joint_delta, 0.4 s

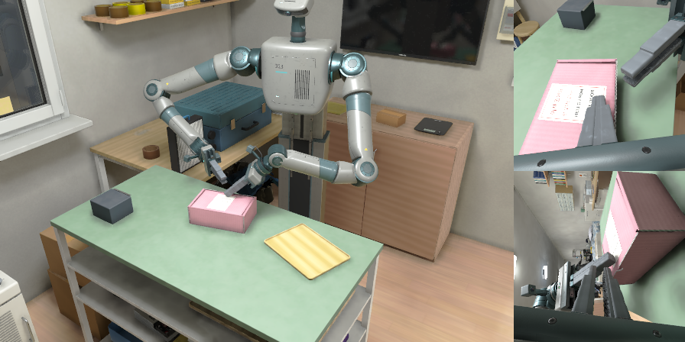R joints 35 71 -94 124 87 32 -123, 455 -197 123, 68 71 -15, -21 0 -98, 12. L joints 37 17 -62 109 -131 61 -8, 506 -155 94, 16 -73 -66, -98 -21 0, 0. Torso joints 809. Base. Camera 1900 463 1000, -83 -30 -47, -33 94 -2

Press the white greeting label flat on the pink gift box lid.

R518559509527463483560548 L526546531584540553537540 B500500500
